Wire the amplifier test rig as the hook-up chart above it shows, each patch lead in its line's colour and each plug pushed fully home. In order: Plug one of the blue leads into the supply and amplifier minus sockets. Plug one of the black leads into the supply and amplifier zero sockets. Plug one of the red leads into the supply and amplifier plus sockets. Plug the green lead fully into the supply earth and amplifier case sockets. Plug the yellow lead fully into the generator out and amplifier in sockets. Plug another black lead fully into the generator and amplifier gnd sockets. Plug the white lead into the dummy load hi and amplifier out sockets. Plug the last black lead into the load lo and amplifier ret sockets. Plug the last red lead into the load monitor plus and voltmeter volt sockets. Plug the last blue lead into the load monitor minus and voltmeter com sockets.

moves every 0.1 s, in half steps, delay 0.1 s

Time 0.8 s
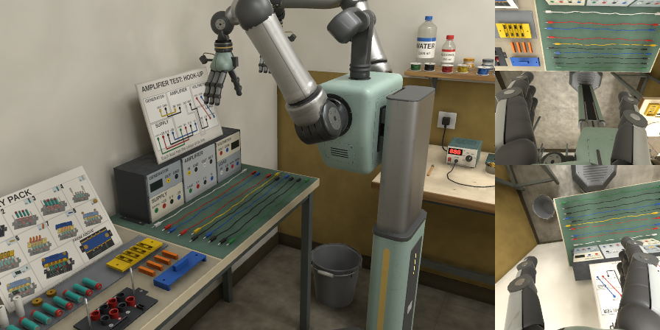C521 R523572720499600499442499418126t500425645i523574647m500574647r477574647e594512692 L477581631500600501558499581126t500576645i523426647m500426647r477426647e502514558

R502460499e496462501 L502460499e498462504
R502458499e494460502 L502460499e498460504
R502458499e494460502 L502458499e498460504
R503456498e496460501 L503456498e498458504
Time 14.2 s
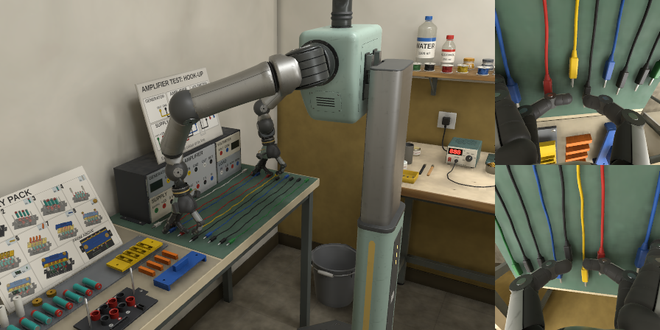C521 R523701732516598489417519553014t500483629i523604628m500515630r477603628e563577748 L443700603515598490584482449014t500517629i523396628m500485631r477396628e454578561

R528500509 L528500505
R526500509499498498500 L526498506
R515496506 L516494505i500502502
R505490504i500498502 L504490503i500503502r500502502
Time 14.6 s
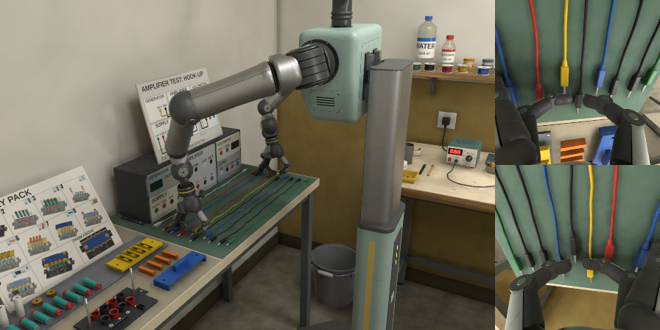C521 R527700734516598489417519552014t500483629i523603628m500515630r477603629e566576749 L446700604515598490584481449014t500517629i523396628m500485631r477397629e454579561

R497474502i500498502 L495474503e493482508
R490460503504500500500i500499501 L491460508499500503500i500501500r500501500
R465468515519498505500 L472468523496500518500i500499499
R440486527534498511500 L452486541495502535500r500499499
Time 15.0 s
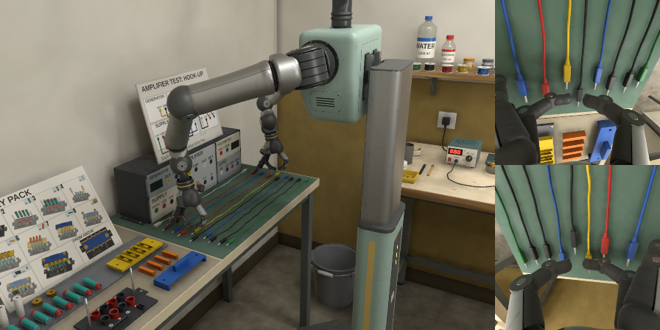C521 R521694737513599499416512553014t500483629i523602630m500515630r477603629e565573750 L441694608506599488585488449014t500517629i523398629m500485631r477401632e453574562

R430502530538498511500i500500499e440504474 L444504548493502541500r500496496
R435514527535498510500e439512470 L447514541495502535500r500496496
R450514521528498509500i500501499e450514473 L460514532497502527500
R468510513520500507500i500504496 L473508522497500520500r500496497
